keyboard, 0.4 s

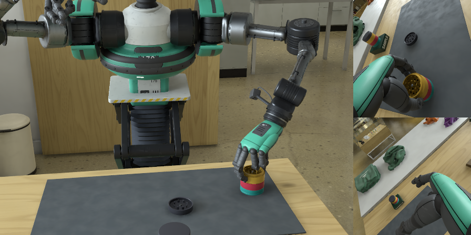R -215 135 1023, 69 52 -50, -67 22 -71, 96, tips 15 -12 123, 24 105 124, 6 106 125, -10 40 66, -22 39 60. L 184 540 994, 1 100 0, 82 -1 58, 53, tips 14 -11 124, 24 -78 125, 6 -79 124, -10 -42 56, -22 -41 52. Camera 590, 0 36 93, 100 1 0

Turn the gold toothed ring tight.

L> d1 w2 i1 e46 x15
